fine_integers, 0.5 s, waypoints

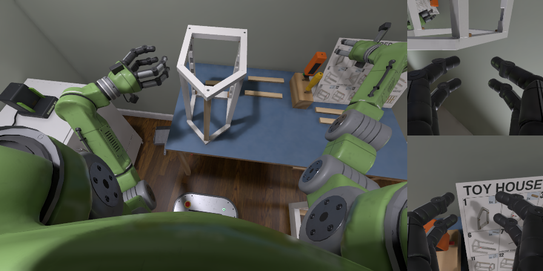R 815 -531 266, 89 -7 -46, -7 -100 1, 56, tips 19 -36 147, 18 36 147, -18 36 147, -18 -36 147. L 496 196 384, 77 -64 0, 64 77 0, 42, tips 19 29 147, 18 -29 146, -18 -29 147, -18 29 147. Base. Camera 99 7 726, 43 6 -90, 13 -99 0
81524,-53137,26600,26437,-892,16103,5589,1858,-3571,14666,1842,3618,14692,-1842,3609,14664,-1842,-3566,14658,49649,19612,38419,5434,15052,-5428,4219,1868,2920,14659,1842,-2899,14647,-1842,-2883,14664,-1842,2900,14657,0,0,0

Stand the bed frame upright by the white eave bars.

78902,-49866,28955,26535,1089,15998,4578,1858,-3071,14666,1842,3118,14692,-1842,3109,14664,-1842,-3066,14658,50183,20046,34459,6380,14781,-6330,2385,1868,2257,14509,1842,-1985,14447,-1842,-1919,14464,-1842,1931,14457,-31,4,-3
